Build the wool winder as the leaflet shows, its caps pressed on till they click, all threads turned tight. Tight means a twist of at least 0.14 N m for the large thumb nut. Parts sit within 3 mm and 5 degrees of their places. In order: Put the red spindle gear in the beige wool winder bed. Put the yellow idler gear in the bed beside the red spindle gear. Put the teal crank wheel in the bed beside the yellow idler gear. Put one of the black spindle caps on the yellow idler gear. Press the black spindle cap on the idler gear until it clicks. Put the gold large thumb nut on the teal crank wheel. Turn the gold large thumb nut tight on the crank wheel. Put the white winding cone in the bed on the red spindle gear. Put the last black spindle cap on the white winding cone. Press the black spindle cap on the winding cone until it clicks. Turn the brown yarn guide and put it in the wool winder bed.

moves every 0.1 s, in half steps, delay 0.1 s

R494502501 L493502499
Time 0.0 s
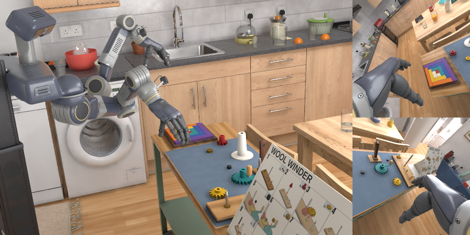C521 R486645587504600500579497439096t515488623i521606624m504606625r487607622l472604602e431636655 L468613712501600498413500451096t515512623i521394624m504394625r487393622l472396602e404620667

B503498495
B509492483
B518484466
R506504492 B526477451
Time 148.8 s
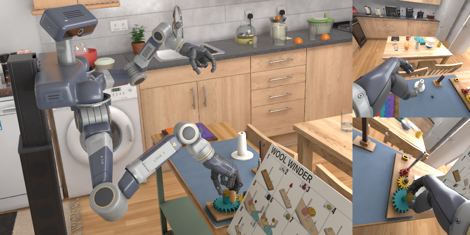C521 R525676545500600500599500487016t508532623i525561625m506565625r490541557l479540552e433661511 L520609666528576441409500458050t515485624i524421625m506420625r490460566l478461559e435622726

hold
hold
Rt513521493m500492497r499501499l500501500
Rt506510498i499496499m500496499
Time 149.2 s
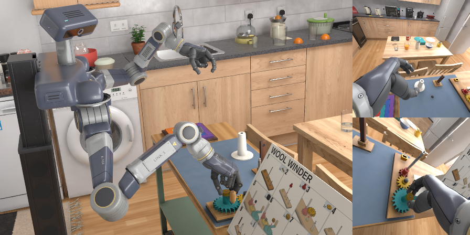C521 R525676545500600500599500485016t509532624i525562625m505564624r490542557l479541551e434661511 L520608666528576441409500458050t515485624i524421625m506420625r490460566l478461559e435622726

Rt500499500i500501500m500501500r500499500l500499500
Rt500498500i500502500m500502500r501499501l500499500
Rt500497500i500503500m500503500
Rt501497500i500504500m500504500
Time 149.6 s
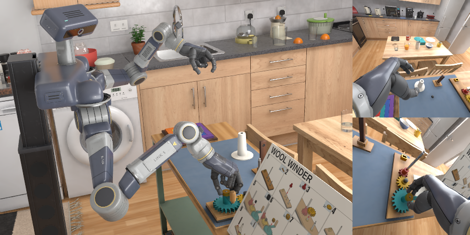C521 R525676545500600500599500485021t508529624i525564625m505566625r491541557l478540551e434661511 L520609666528576441409500458050t515485624i524421625m506420625r490460566l478461559e435622726

Rt503490500i500509500m500510500r500499502l501500501
Rt505483500i499517500m500517500r500498503l501499505
Rt505484500i499516500r499499506
Rm501508500r499500504
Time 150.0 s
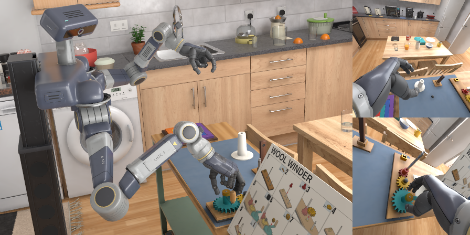C521 R525676545500600500599500485047t512516624i525577625m506579625r491540559l479540554e434661511 L520609666528576441409500458050t515485624i524421625m506420625r490460566l478461559e435622726

Rt502496500l500500502
Rr500500502l500500502
Rr500500502
R498496506r500500502l500500502
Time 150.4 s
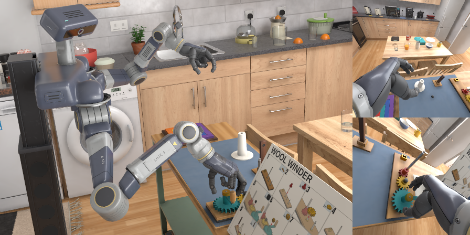C521 R525676545500600500599500485059t514510624i524584625m506584625r490540564l479539558e434661511 L520609666528576441409500458050t515485624i524421625m506420625r490460566l478461559e435622726

R500486518r500500502
R505480541506502499500e572476510
R513478565511504499500e583478519
R517478584515506497500e590484533
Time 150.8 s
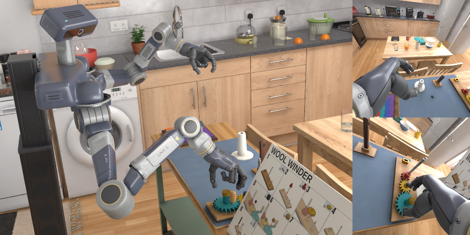C521 R527673551500600503599501484059t514510624i524584625m506584625r490540566l478539559e438659511 L520609666528576441409500458050t515485624i524421625m506420625r490460566l478461559e435622726

R517482592519508495500e589488542
R517484592522510495500
R519486593522512495500
R518488595524512493500
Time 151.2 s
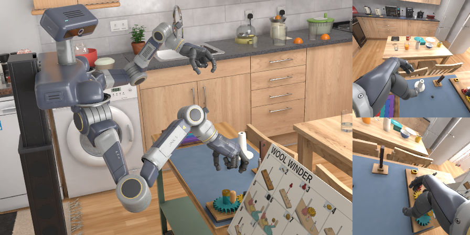C521 R532669572504598517597500477059t515510624i524584625m506584625r490540566l478539559e450658517 L520609666528576441409500458050t515485624i524421625m506420625r490460566l478461559e435622726

R518492595526512493500e565500559
R518492595528512492500e558500558
R518492595526512490500l500500501e554504563
R518494595526512490500e551504568
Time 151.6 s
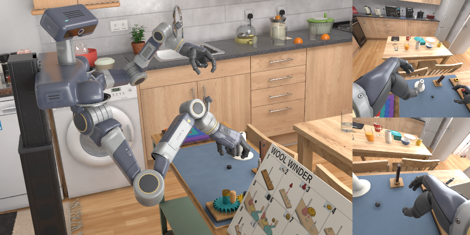C521 R537666594511593535595500468059t515510624i524584625m506584625r490540566l478539559e461660527 L520609666528576441409500458050t515485624i524421625m506420625r490460566l478461559e435622726

R518494595526512490500e547502569
R518496595525512489500e545500571
R518498595522512489500e543498574
R518498595520510491500e541494576
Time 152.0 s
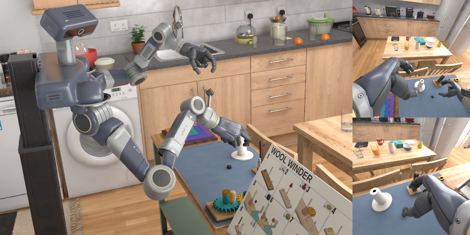C521 R542665616522584550592500460059t515510624i524584625m506584625r490540566l478539560e468662539 L520609666528576441409500458050t515485624i524421625m506420625r490460566l478461559e435622726

R519498593519510490500e539490576
R515500577515508491500
R508502553509504495500
R504504529505502497500
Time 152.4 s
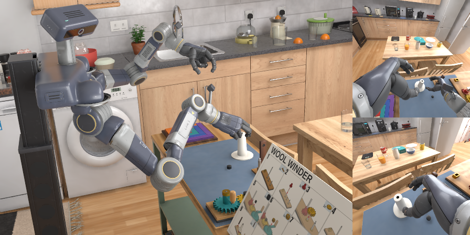C521 R547664636530575559589500454059t515510624i524584625m506584625r490540566l478539560e474662553 L520609666528576441409500458050t515485624i524421625m506420625r490460566l478461559e435622726

R500504513
R498504506
hold
hold
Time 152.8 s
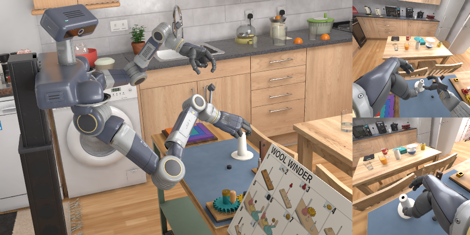C521 R548665638531574559588500453059t515510624i524584625m506584625r490540566l478539560e474663555 L520609666528576441409500458050t515485624i524421625m506420625r490460566l478461559e435622726

hold
hold
R495500496
hold
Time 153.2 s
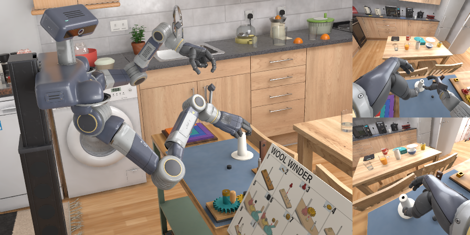C521 R548665638531574559588500453059t515510624i524584625m506584625r490540566l478539560e474663555 L520609666528576441409500458050t515485624i524421625m506420625r490460566l478461559e435622726

hold
hold
R499518507t500506500i500495500m500496500
R504534514
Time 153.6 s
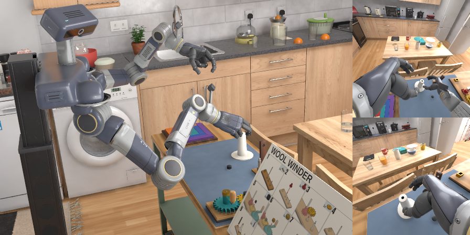C521 R548666638531574559588500453057t515511624i524583625m506583625r490540566l478539560e474663555 L520609666528576441409500458050t515485624i524421625m506420625r490460566l478461559e435622726

R506544518t500506500i500495500m500495500
R506542521t500504500i500495500m500496500e511494527
R503538518t500504500i500495500m500496500e512490526
R504530511i500495500m500496500
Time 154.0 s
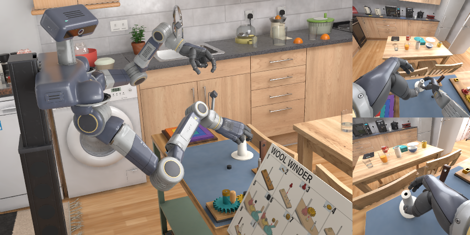C521 R550675643531574559588500453044t515517624i524576625m506577625r490540566l478539560e473665557 L520609666528576441409500458050t515485624i524421625m506420625r490460566l478461559e435622726

R501522506t500503500i500495500m500496500
R497512503t500503500i500495500m500496500
R496506502t500503500i500495500m500496500
Rt500503500i500495500m500496500
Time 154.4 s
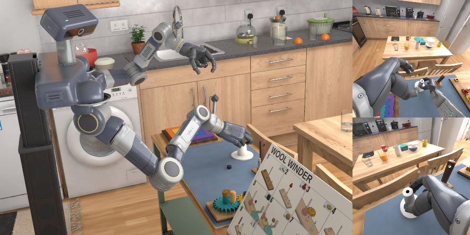C521 R551677644531574559588500453036t515520624i524570625m506573625r490540566l478539560e472666558 L520609666528576441409500458050t515485624i524421625m506420625r490460566l478461559e435622726

Rt500504500i499500500m500496500
R496500499i500501500m500496500
Rt500504500m500496500
Rt500499500i500499500m500501500
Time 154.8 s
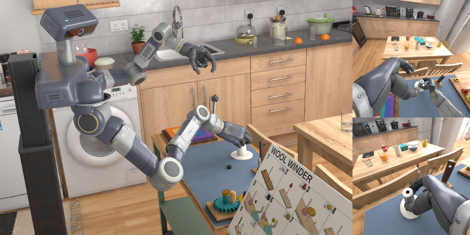C521 R551677644531574559588500453031t515523624i524570625m506568625r490540566l478539560e472666558 L520609666528576441409500458050t515485624i524421625m506420625r490460566l478461559e435622726

Rt501507499i499495499m500498499r500501499l501500499
Rt501514497i499492498m500494498r500500497l501500497
Rt502518495i499491497m500492497
Rt501513497i499493498m500494498r500500497l501500497
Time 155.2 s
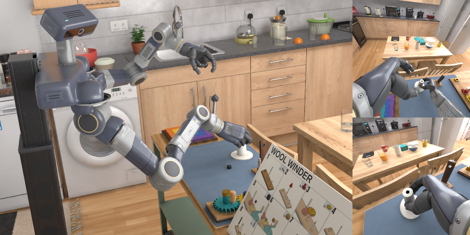C521 R551677644531574559588500453027t515526624i524567625m507568625r490540563l479539557e472666558 L520609666528576441409500458050t515485624i524421625m506420625r490460566l478461559e435622726

Rt501513497i499492499m499493498r500500497l501500498
R496500499r500500497l500500498
R494484498r500500497l500500498
R495462496
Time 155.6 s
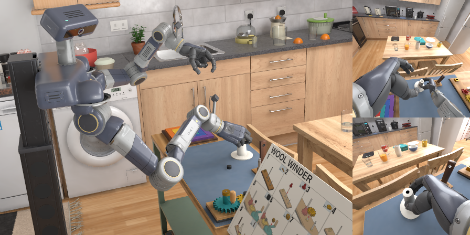C521 R551676644531574559588500453026t515525624i524567626m506567625r490540560l479540555e473665558 L520609666528576441409500458050t515485624i524421625m506420625r490460566l478461559e435622726

R497436485t501514497r500501497l500501498
R496416471500500500500t501515496l500501498e536454501
R495412452500502500500t502517495i499491497m500493498l500501498e532452490
R495418437500504500500t502519495i499490497m500492498r500501499l500501498e524458486
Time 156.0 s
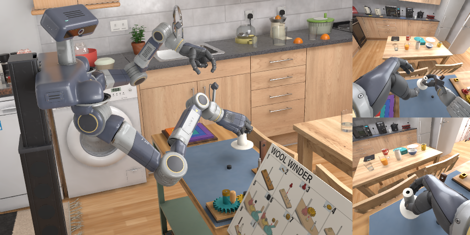C521 R551659638532574559588500452026t514526624i524567626m506567625r490541557l479541552e477659555 L520609666528576441409500458050t515485624i524421625m506420625r490460566l478461559e435622726

R497428425500508500500t502520494i499489497m500491497e518464481
R496436419500510500500r499501499l500501499
R497442415500510500500r499501499
R497448409500510500500
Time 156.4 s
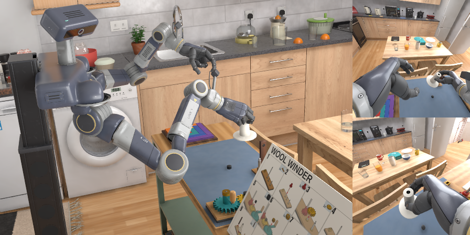C521 R551646622536574557585500447026t514526624i524567625m506567625r490541557l478542551e478655549 L520609666528576441409500458050t515485624i524421625m506420625r490460566l478461559e435622726

R497456407500512500500e502478473
R497460407500512500500e499478470
R496464404500512500500e496482471
R496470401500514500500e495486475
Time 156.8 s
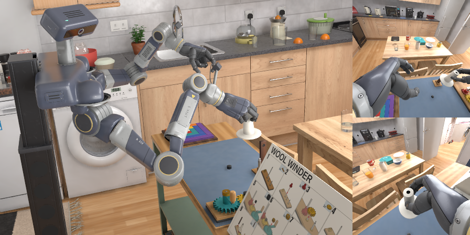C521 R552636602540574554580500440026t514526624i524567625m506567625r490542556l478542551e476652540 L520608666528576441409500458050t515485624i524421625m506420625r490460566l478461559e435622726

R497474399500514500500e492488475
R496476401500512500500e490488474
R496482398500512500500
R496488398500512500500
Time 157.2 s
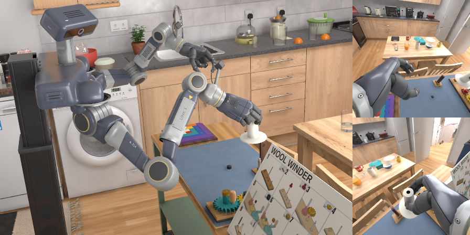C521 R552631579546574549574500432026t514526624i524567625m506567625r490542556l478542551e470650530 L520609666528576441409500458050t515485624i524421625m506420625r490460566l478461559e435622726

R497496399500510500500
R498502402500510500500e484500482
R497512422500508500500e487502487
R495518449
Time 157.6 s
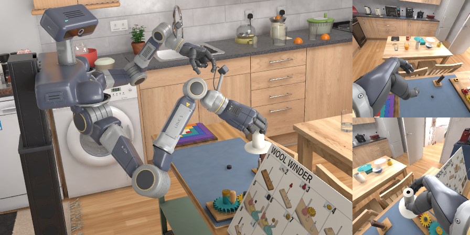C521 R552630557549574545568500427026t514526624i524567625m506567625r490542556l478542551e463652522 L520609666528576441409500458050t515485624i524421625m506420625r490460566l478461559e435622726

R496516476500502500500
R498512493
hold
hold
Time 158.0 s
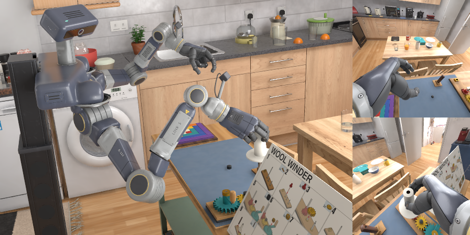C521 R552634552550574545567500426026t514526624i524567625m506567625r490542556l478542551e459655521 L520609666528576441409500458050t515485624i524421625m506420625r490460566l478461559e435622726

hold
Rt503519495i498489497r500501499
hold
R495498503
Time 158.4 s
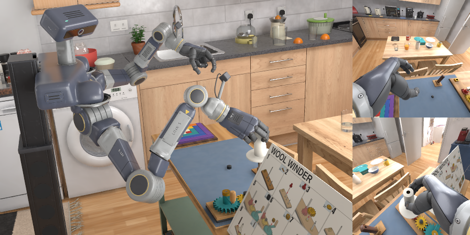C521 R552634552550574545567500426026t515526624i524567625m506567625r490542556l478542551e459655521 L520609666528576441409500458050t515485624i524421625m506420625r490460566l478461559e435622726

hold
hold
hold
R493498496
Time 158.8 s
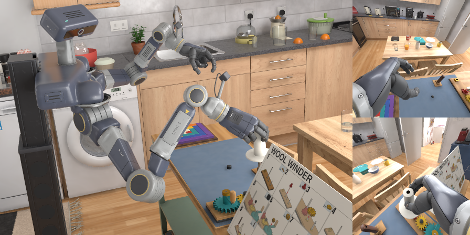C521 R552634553550574545567500426026t515526624i524567625m506567625r490543556l478542551e459655521 L520609666528576441409500458050t515485624i524421625m506420625r490460566l478461559e435622726

R491500492499500502500
R492502494
R494504498
hold
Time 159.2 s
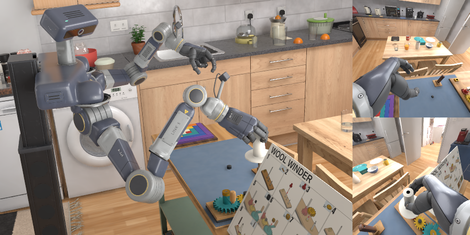C521 R551634552549575544567500426026t515526624i524567625m506567625r490543556l478542551e459655520 L520609666528576441409500458050t515485624i524421625m506420625r490460566l478461559e435622726

R496504502
R496508502
R497510500
R496510499
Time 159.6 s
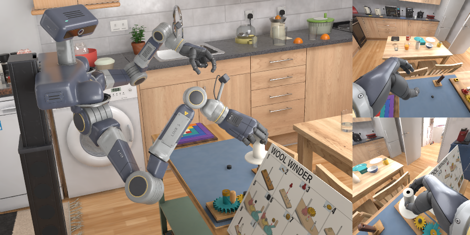C521 R551636552549575544567499426026t515526624i524567625m506567625r490543556l478542551e458656521 L520609666528576441409500458050t515485624i524421625m506420625r490460566l478461559e435622726

R496512499
R494512501
R494510501
R497508500
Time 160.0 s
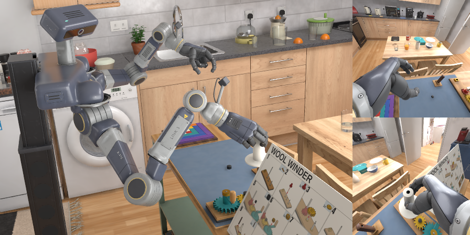C521 R551637552550575544567499426026t515526624i524567625m506566625r490543556l478542551e457658521 L520608666528576441409500458050t515485624i524421625m506420625r490460566l478461559e435622726

R497508500500500503500
hold
hold
R498504499
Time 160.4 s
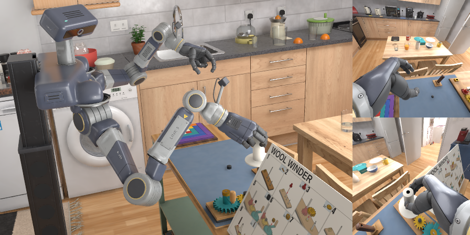C521 R551638552549575544567499426026t516526624i524567625m506566625r490543556l478542551e457658521 L520608666528576441409500458050t515485624i524421625m506420625r490460566l478461559e435622726

R498502499
R499502502
R500502503
R497502503
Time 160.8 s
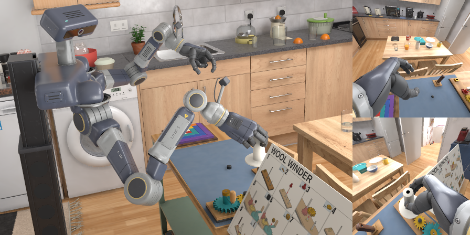C521 R551637552549575544567500426026t516526624i524567625m506566625r490543556l478542551e457658521 L520609666528576441409500458050t515485624i524421625m506420625r490460566l478461559e435622726

R493502502t500520494i497488496m500492497
R492502501
R494502498
R495502496
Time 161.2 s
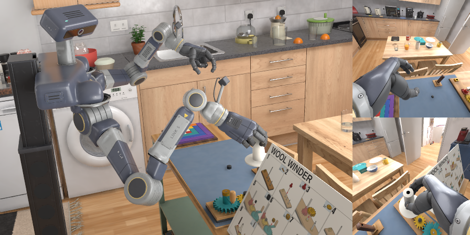C521 R551637552549575544567499426026t514526624i523567625m506566625r490543556l478542551e457658521 L520608666528576441409500458050t515485624i524421625m506420625r490460566l478461559e435622726

R495502496
R498502496
R500502497
R500502500
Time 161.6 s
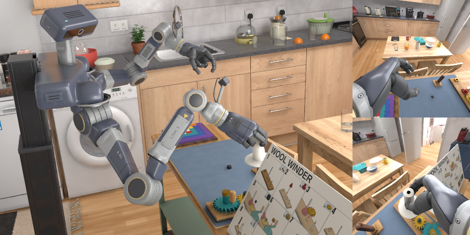C521 R551637551549575544567500426026t514526624i523567625m506566625r490543556l478542551e457658521 L520608666528576441409500458050t515485624i524421625m506420625r490460566l478461559e435622726

R502502501
R500502503
R497502503
R493502502
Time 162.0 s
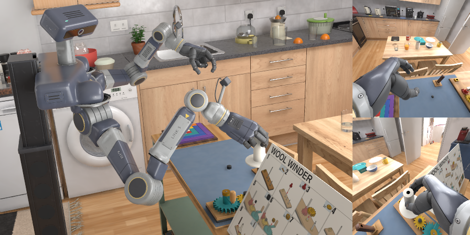C521 R552638552549576544567500426026t514526624i523567625m506566625r490543556l478542551e457658522 L520609666527576441409500458050t515485624i524421625m506420625r490460566l478461559e435622726

R493504499
hold
hold
R496500499
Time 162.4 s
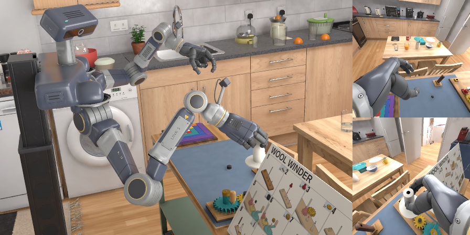C521 R551638552549576544567500426026t514526624i523567625m506566625r490543556l478542551e457658522 L520608666528576441409500458050t515485624i524421625m506420625r490460566l478461559e435622726

hold
hold
hold
R499516504499500504500e522486511
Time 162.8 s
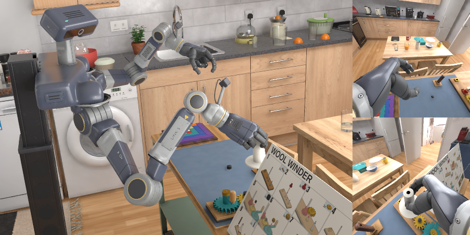C521 R551638552549576544567500426026t514526624i523567625m506566625r490543556l478542551e457658522 L520609666528576441409500458050t515485624i524421625m506420625r490460566l478461559e435622726

R502534507495500509500
R500550503
R496562502
R494566501500500500500
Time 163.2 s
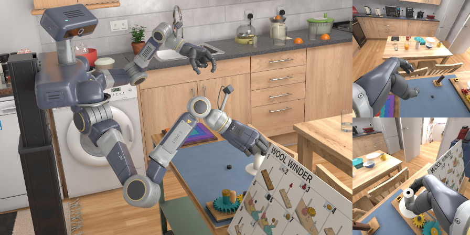C521 R552647552546578542567501426026t513526624i523567625m506567625r490543556l478542551e456660522 L520609666528576441409500458050t515485624i524421625m506420625r490460566l478461559e435622726

R494564501e496524520
R496552502t504519495i499489497e503514515
R494538501e511506515
R494524501
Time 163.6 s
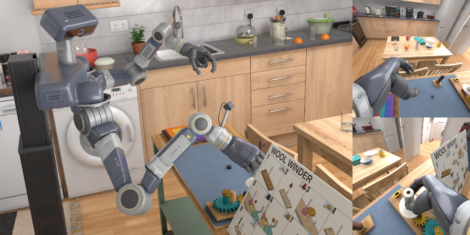C521 R552660552546579542567501426026t514526624i523567625m506567625r490543556l478542551e449668525 L520609666528576441409500458050t515485624i524421625m506420625r490460566l478461559e435622726

R496514502
R496506502t502516496i499490497m500493498
Rt502513497i499491498m500495499
hold
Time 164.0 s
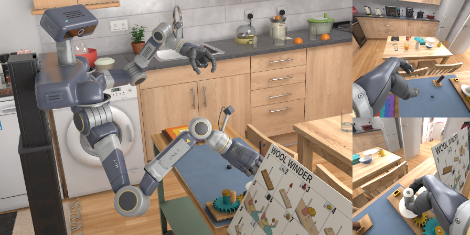C521 R552662552546579542567501426026t514526624i524567625m506567625r490543556l478542551e447670526 L520608666528576441409500458050t515485624i524421625m506420625r490460566l478461559e435622726

hold
Rt501507499i499495499m500497499
Rt501500500i500499500m500499500
Rt500498500i500501500m500501500
